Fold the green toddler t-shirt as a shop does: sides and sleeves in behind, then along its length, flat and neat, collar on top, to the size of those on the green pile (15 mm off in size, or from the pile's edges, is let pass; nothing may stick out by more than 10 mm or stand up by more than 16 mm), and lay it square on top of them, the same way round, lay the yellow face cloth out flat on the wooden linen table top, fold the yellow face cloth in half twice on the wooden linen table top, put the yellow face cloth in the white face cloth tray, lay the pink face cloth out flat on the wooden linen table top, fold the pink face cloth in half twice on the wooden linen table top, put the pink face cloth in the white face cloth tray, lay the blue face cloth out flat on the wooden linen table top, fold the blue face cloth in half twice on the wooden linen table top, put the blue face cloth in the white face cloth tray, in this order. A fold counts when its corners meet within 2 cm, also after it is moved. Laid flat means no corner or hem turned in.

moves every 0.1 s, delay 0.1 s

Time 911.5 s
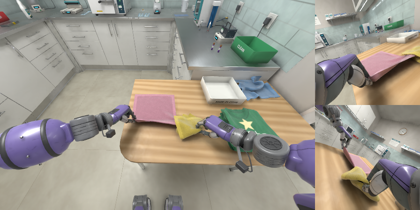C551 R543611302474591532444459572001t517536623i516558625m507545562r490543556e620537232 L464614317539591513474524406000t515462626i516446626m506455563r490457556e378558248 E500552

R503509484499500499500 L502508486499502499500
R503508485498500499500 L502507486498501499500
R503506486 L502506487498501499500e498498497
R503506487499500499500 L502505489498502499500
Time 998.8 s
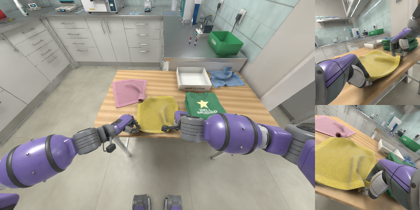C551 R518622314493600501515500599007t515531623i516563624m506543568r490541560e591568271 L470619309547588511470527408000t514461625i517447626m506455563r490457556e380566240 E500552

Rt500495501i500505501m500500502r500499503
Rt500493502i499506502m500499503r500499504
Rt500492502i499507502m500499504r500499504
Ri499507501
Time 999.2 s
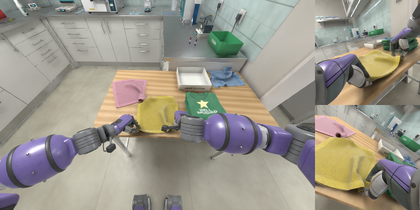C551 R518622314493600502515499599010t515528623i516565625m506543571r490540564e591568271 L470619309546588511470527408000t514461625i517447626m506455563r490457556e380566240 E500552

Rt499493501i499507501
R501503500t499493501i499507501m500501501
Rt499493501i499506501m500501501
Rt499496501i499504501m500501501
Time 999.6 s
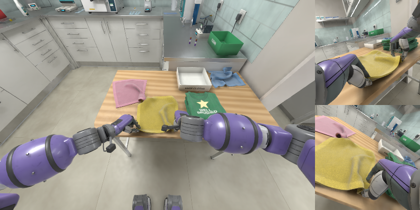C551 R518621314493600502515500599017t515524624i515570625m506543573r490540566e591568271 L470619309547588511470527408000t514461625i517447626m506455563r490457556e380566240 E500552

Rt500497500
Rt500501500i500498500
Rt501508499i501493499r500500499
R501503500t501515497i502486497m500500497r500500497
Rt502520495i503481495
R500503500t501517495i502484495m500500497r500500497
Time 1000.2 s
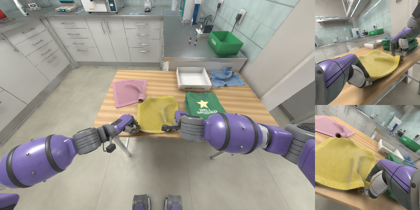C551 R518622314493600501515500599000t516536622i517558623m506543571r490540564e591568271 L470619309547588511470527408000t514461625i517447626m506455563r490457556e380566240 E500552

Rt501509498i501492498m500500497r500500497
R500502501t500504499i500497499m500500497
Rt500501500i500499500m500500497r500500497
R500503500t499500501i499500501m500500497r500501497
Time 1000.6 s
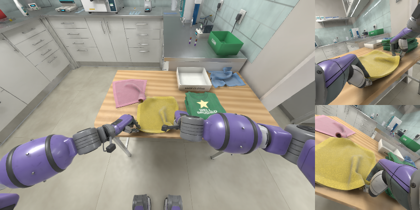C551 R518622314493600501515500599000t516538622i517557623m507543568r490540561e591568271 L470619309547588511470527408000t514461625i517447626m506455563r490457556e380566240 E500552

Rt499498501i499502501m500500497
hold
R501503500t500496501i500503501m500500501r500500502
Rt499495502i499506502m500500509r500499508
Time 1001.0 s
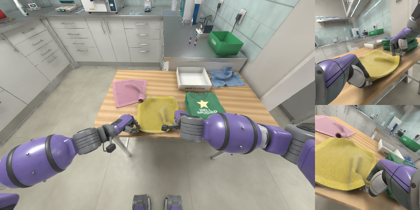C551 R518622314493600502515499599000t516537622i516558624m507543565r490541558e591568271 L470619309546588511470527408000t514461625i517447626m506455563r490457556e380566240 E500552

Rt499493502m500500506r500499506
Rt499496502i499504502m499501506r500500505
R501504501t500501500i500499500
Rt501509498i501492498m500500499r500501499
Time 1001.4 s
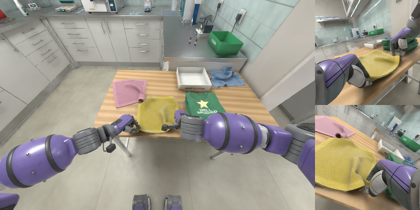C551 R518622315493600502515499599001t515535624i516559625m506544573r490540565e591568271 L470619309547588511470527408000t514461625i517447626m506455563r490457556e380566240 E500552

R501503500t501514496i502488496m500500497r500500497
Rt501514496i502489496r500500497
Rt501513495i502488495m500500497r500500497
R500503500t501515495i502487495m500500497r500500497
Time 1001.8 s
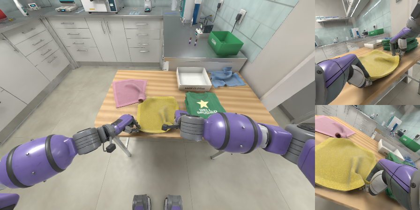C551 R518622315493600501515500599000t516538623i516556624m506544570r490541562e591568271 L470619309547588511470527408000t514461625i517447626m506455563r490457556e380566240 E500552

R500503501t501516494i502485494m500500497
Rm500500497r500501497
Ri503485494m500500497
R501503501m500500497r500501497
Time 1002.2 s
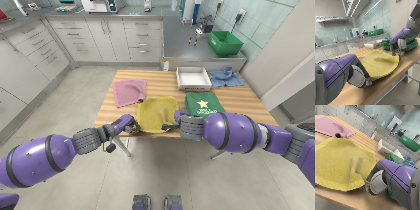C551 R518622315493600501515500599000t516539623i516556624m506544567r490541559e591568272 L470619309547588511470527408000t514461625i517447626m506455563r490457556e380566240 E500552

Rm500500497
Rr500501498
Rm500501498
Rr500501499
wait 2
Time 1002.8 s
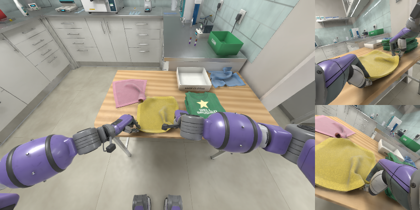C551 R518622315493600501515500599000t516538623i517556624m506545563r490543556e591568271 L470619309546588511470527408000t514461625i517447626m506455563r490457556e380566240 E500552

R500502500
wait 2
R500498502 L499496503500500501500
R501493504500499499500 L499491505499499502500
R501489507501499498500 L498487507499499503500
R500486508501499498500t501516494 L498486508499499503500
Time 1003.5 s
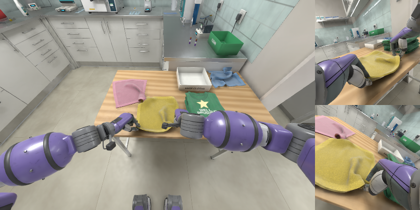C551 R518620316494600501514500599000t516539623i517556624m506545563r490543556e591567272 L469617311545589510471526408000t514461625i517447626m506455563r490457556e380566241 E500552

R500484508501499498500 L497485509498499503500
R500483509501499498500 L498483510498498503500
R500482511501498498500 L498481512498498504500
R500481512501498498500 L498480513498498504500e500491516
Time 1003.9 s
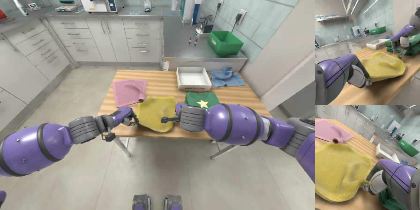C551 R518613320497600503513498599000t516539623i517556624m506545563r490543556e591565274 L468610314541591509472522407000t514461625i517447626m506455563r490457556e379563245 E500552

R501479514502499497500 L498479515498498504500e501490518
R501478515502499497500 L498478516498498504500
R501477518501498498500e498485511 L498476517498498504500
R501476519e499484510 L497475519498498504500
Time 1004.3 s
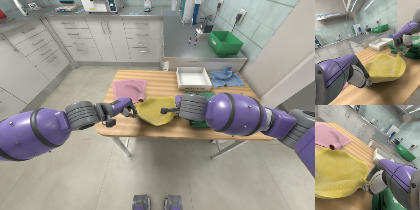C551 R519605326501600505511495599000t517539623i517556624m506545563r490543556e590561278 L467602320535593508473518405000t514462625i517447626m506455563r490457556e380559252 E500552

R501475521500498500500e499484510 L497473520499498503500
R501474522 L498472521499498503500
R501474524500498500500 L498472522499498503500
R501473525 L498471524499498503500
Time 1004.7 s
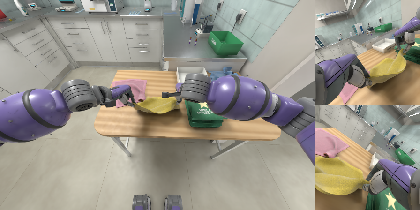C551 R519594334501600505508495600000t517539623i517556624m506545563r490543556e589555282 L466591329530595507475515404000t514462625i517447626m506455563r490457556e381556259 E500552

R501473528500498500500 L498470525498498503500
R501473529 L498470526498498503500
R501475529500498500500 L499471527499498503500
R501476529e493484510 L499473527499498503500
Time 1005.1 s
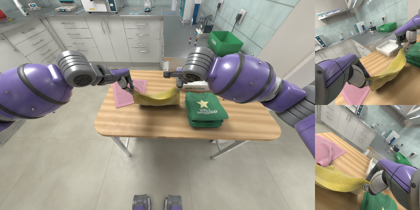C551 R520582347501600504505495600000t517539623i517556624m506545563r490543556e586548288 L465577340526596505477511403000t514462625i517447626m506455563r490457556e387552271 E500552

R501477529501498500500 L499475526499498503500
R501478529501498501500 L498477526499498503500
R500482528 L498479526499498503500
R500482528500498500500 L498479527
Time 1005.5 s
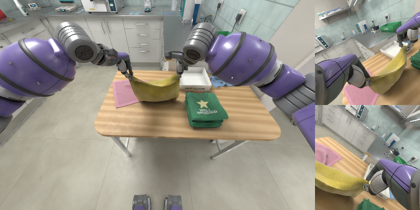C551 R520575357500600505503495600000t517539623i517556624m506545563r490543556e583544291 L464569350522597504479509403000t514462625i517447626m506455563r490457556e391549278 E500552

R500485527 L499482527500499501500
R500485528501498500500 L498483527500499501500
R501487527501498500500 L499484526499499501500
R500487526501498500500 L499485525499499501500
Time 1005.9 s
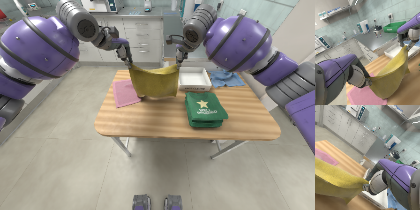C551 R520568369500600505501495600000t517539623i517556624m506545563r490543556e578540295 L463561361520598503480508402000t514462625i517448626m506455563r490457556e398545285 E500552

R500489524500498500500 L499487524500499501500
R499489523 L499487523500499501500e514486513
R500491522501499500500 L499489522500499501500
R500492520501499500500e488489506 L499490520500499501500
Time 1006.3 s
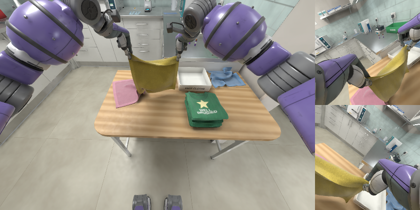C551 R520563380500600505498495600000t517539623i517556624m506545563r490543556e570535299 L463555371519598502481506402000t514462625i517448626m506455563r490457556e406538292 E500552

R500494518501499500500 L499492517500499501500
R499494515501499500500 L500493515
R500497509500499500500 L500496509
hold
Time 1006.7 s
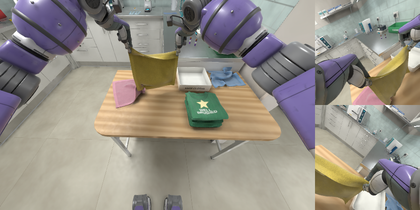C551 R520561385500600505497495600000t517539623i517556624m506545563r490543556e566533300 L463553377518598502482505402000t514462625i517448626m506455563r490457556e409536295 E500552

L499500500
R500500499
hold
hold
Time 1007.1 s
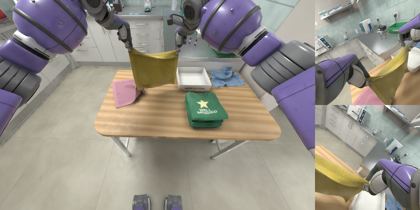C551 R520561386500600505496495600000t517539623i517556624m506545563r490543556e566532301 L463553377518598502482506402000t514462625i517448626m506455563r490457556e410536295 E500552

hold
hold
hold
hold
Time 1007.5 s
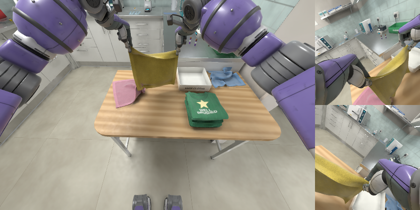C551 R520561386500600505496495600000t517539623i517556624m506545563r490543556e566532301 L463553377518598502482506402000t514462625i517448626m506455563r490457556e410536295 E500552

hold
hold
hold
hold
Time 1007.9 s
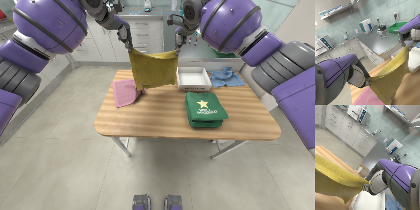C551 R520561386500600505496495600000t517539623i517556624m506545563r490543556e566532301 L463553377518598502482506402000t514462625i517448626m506455563r490457556e410536295 E500552

hold
hold
hold
hold
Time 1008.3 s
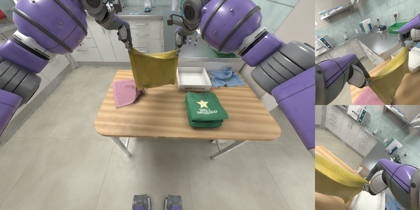C551 R520561386500600505496495600000t517539623i517556624m506545563r490543556e566532301 L463553377518598502482506402000t514462625i517448626m506455563r490457556e410536295 E500552

hold
hold
hold
hold
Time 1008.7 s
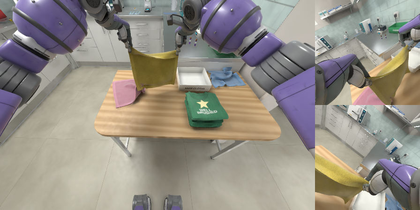C551 R520561386500600505496495600000t517539623i517556624m506545563r490543556e566532301 L463553377518598502482506402000t514462625i517448626m506455563r490457556e410536295 E500552

hold
R500504497 L500504497
R500508495501500500500 L500508494
R501511492 L499511492501500499500
R500511491501500500500 L500512491501500498500
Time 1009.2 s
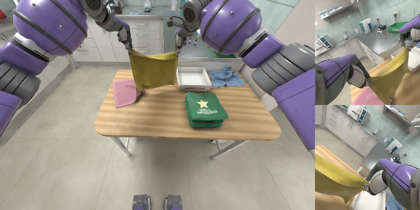C551 R520562385500600506497494600000t517539623i517556624m506545563r490543556e567533300 L463554376518598502482506402000t514462625i517448626m506455563r490457556e409537295 E500552

R501512490502500500500i502484494 L500514490501500498500
R501513489 L500514489501500498500
R501514488501500500500 L499515487501500498500
R500513487501501500500t500517493 L499515486501500498500
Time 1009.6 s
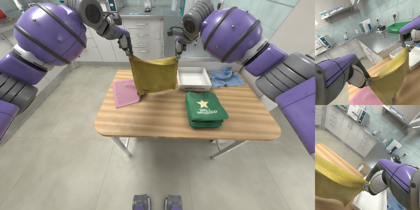C551 R520568380500600508497492600000t517539624i518556625m506545563r490543556e572538297 L463560372521598504483508402000t514462625i517448626m506455563r490457556e404543290 E500552

R500514485501501500500 L499515485501501498500
R501514484501502499500 L500515483501501498500
R500515482 L500517482501501498500
R500514481501501499500 L500516481502501498500
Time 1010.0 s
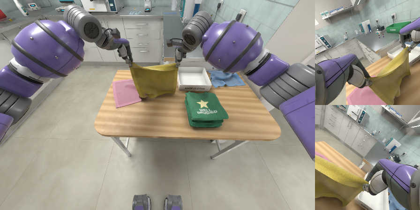C551 R520573375501600510498490600000t517539623i518556625m506545563r490543556e576542295 L463566366523597506482510402000t514462625i517447626m506455563r490457556e400546286 E500552

R500515480501502499500 L499517479e484508483
R500515479 L499516479501501498500e484506483
R499515478501502499500e510507492 L500517478501502498500
R500515478501502499500e510506492 L500518477502502498500
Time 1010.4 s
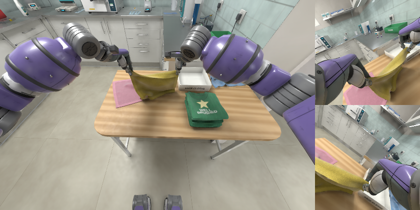C551 R520579366502599511500489599000t517539623i518556625m506545563r490543556e581546291 L462573357526596508481513403000t514462625i517447626m506455563r490457556e392551278 E500552

R500515478501502499500 L500518477502501498500
R500517478 L499519478501501498500
R500517479501502499500 L499519478501501498500
R500517479 L499520478501502498500
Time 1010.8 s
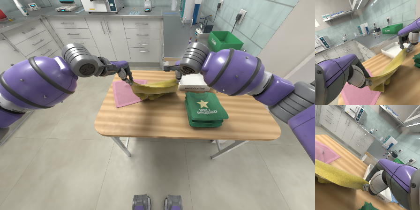C551 R520586357504599513503487599000t517539623i518556625m506545563r490543556e584550288 L462581348529595510480516403000t514462625i517447626m506455563r490457556e387554270 E500552

R500518478500502498500 L500521478501502497500
R499518479500502498500 L500520478501502497500
R499518479500502498500 L499521478501502498500
R500518480499502498500 L499521479501502498500
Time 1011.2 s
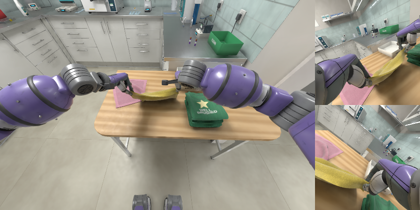C551 R520592349506599514505486599000t517539623i518556625m506545563r490543556e585554286 L462588340532594511478518404000t514462625i517447626m506455563r490457556e384556263 E500552

R500518480499502498500e502507495 L500522479501502498500
R500518480500502498500e501507495 L500522479501502498500
R500518480500502498500e501508495 L499521479501502498500
R500518481 L499520480501502498500
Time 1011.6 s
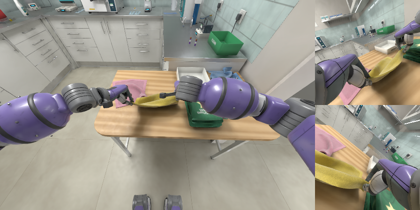C551 R520601340509599513508486599000t517539623i518556625m506545563r490543556e586558283 L462598330535593511476521405000t514462625i517447626m506455563r490457556e380558254 E500552

R499517482499502498500 L500520481501502498500
R499517481499502498500 L500520481501502498500
R499516483 L499519482501502498500
R500516483499502499500 L499518482501502498500
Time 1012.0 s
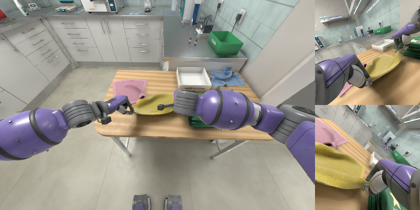C551 R520607332512599512510486599000t517539623i518556625m506545563r490543556e585562281 L462606323538592512474523406000t514462625i517447626m506455563r490457556e378559247 E500552

R500515484499502499500 L500517483501502497500
R500513485499502499500 L500516484501502497500
R500513486499501498500 L499516485500502497500
R499512487498501499500 L499515486500502498500
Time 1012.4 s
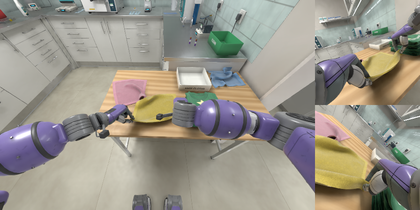C551 R520613327513599511512487598000t517539623i518556625m506545563r490543556e585565279 L462612317542590512472525407000t514462625i517447626m506455563r490457556e377560243 E500552

R499511488498501499500e499504498 L499513487500502498500
R500510489e499503499 L500512488500501498500
R500509490499501499500e499504498 L500511490500501498500
R500508492e499505497 L500509491
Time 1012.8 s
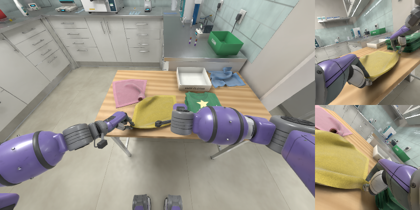C551 R520618321515599509513489599000t517539623i518556625m506545563r490543556e584568278 L462618310545589511471526408000t514461625i517447626m506455563r490457556e377561238 E500552

R500505495e499502498 L499505495501501499500
R500503498i502484493
L500500500
hold
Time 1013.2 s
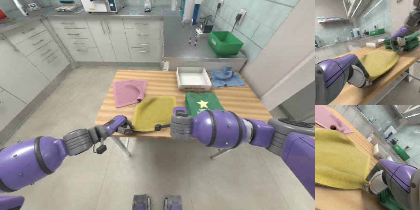C551 R520620319515598508514490598000t517539623i519556625m506545563r490543556e584569277 L462620309546588511470527409000t514461625i517447626m506455563r490457556e377562236 E500552

hold
hold
L500500497
L500501495
L499501494t503482493i503516493m500500502r500501502
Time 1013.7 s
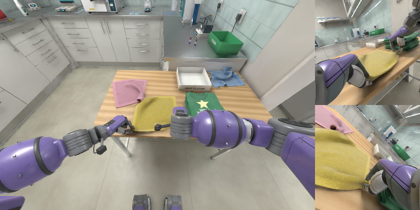C551 R520620319515598508514490598000t517539623i519556625m506545563r490543556e584569277 L462620308546588511470527409000t514461625i517447626m506455563r490457556e377562236 E500552

Ri500484493 L499500496t502491497i501507497m500501507r500503506
L499500496t500503499i498494499m500501507r500502506
L499501496t498500499i494498499m500500506r500502507
L499501496t501506500i496494499m500500506r500501506
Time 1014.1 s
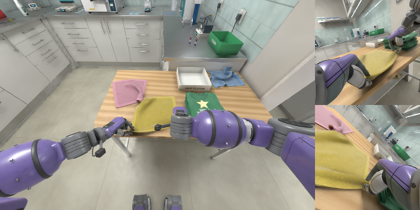C551 R520620319515598508514490598000t516539623i517556624m506545563r490543556e584569277 L462620306546588511470527409000t514462624i518444626m506456570r490459561e376561235 E500552

L499500496i497496499m500500504
L499500496t500509500i497491499
L498499496t500503500i499497500
L495493497498501502500t500506500i499494501
